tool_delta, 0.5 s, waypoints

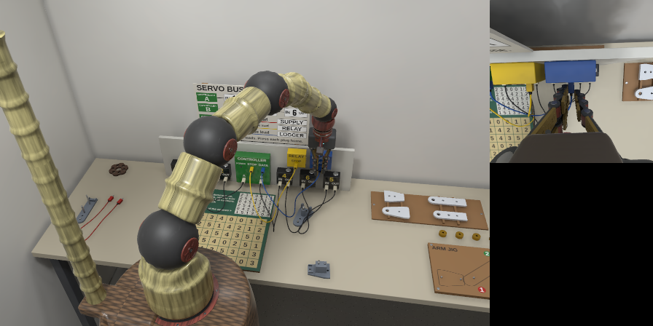R 216 1101 1304, 1 99 11, 99 1 -17, 12. Base. Camera 1264, -3 63 77, 100 5 0

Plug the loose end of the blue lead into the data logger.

R512500500500501500488 B500500500
